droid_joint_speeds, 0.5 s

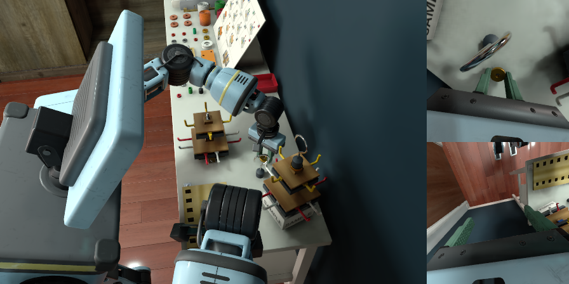R joints 154 44 -96 112 -55 99 -110, 389 -189 1182, 0 0 -100, 0 100 0, 110. L joints 120 42 -112 80 97 -72 78, 578 306 874, 0 0 -100, -67 74 0, 30. Torso joints 426. Base. Camera 342 -451 1837, 6 66 -75, 99 -13 -3

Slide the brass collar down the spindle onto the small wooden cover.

[0.01, 0.00, 0.00, -0.01, 0.00, 0.01, 0.00, 0.00, 0.41, 0.35, 0.02, 0.57, 0.07, -0.29, 0.07, 1.00, -0.003, 0.000, 0.000, 0.000]
